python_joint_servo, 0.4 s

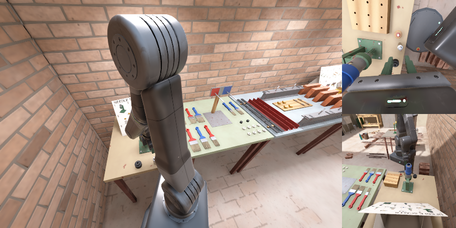R joints -58 21 124 0 35 111, 259 195 170, 0 0 -100, -79 -61 0, 33. Torso joints 487. Base. Camera -87 17 768, 74 14 -66, 19 -98 0
arm.servo_j([-1.014, 0.368, 2.172, -0.006, 0.605, 1.937])
arm.gripper.move(0.033)
torso.move(0.487)
base.move(0.000, 0.000, 0.000)

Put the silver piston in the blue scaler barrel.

arm.servo_j([-1.015, 0.547, 2.223, 0.005, 0.370, 1.796])
